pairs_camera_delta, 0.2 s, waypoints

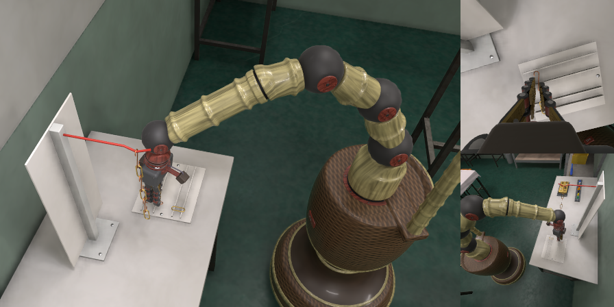R -220 126 1295, -16 60 78, 41 -68 61, 9. Base. Camera 1138, 6 -64 -76

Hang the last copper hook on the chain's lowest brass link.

position x=+0 y=+1 z=+2 rotation rx=+0.3 ry=+0.0 rz=+0.0 grip=+1 | base forward=+0 left=+0 turn_left=+0.0
